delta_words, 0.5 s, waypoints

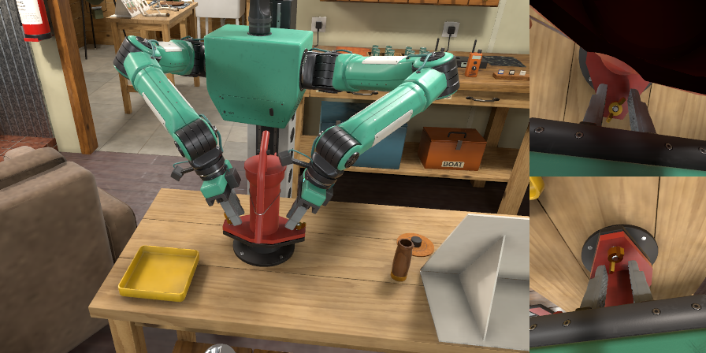R -55 591 823, 41 91 -4, 11 0 99, 28. L 71 591 808, -41 91 4, 12 1 99, 28. Base. Camera 677, 1 51 86, 100 -1 0

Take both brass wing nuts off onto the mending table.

R down 1 ccw 2 close 28 L ccw 2 close 28 B500500500
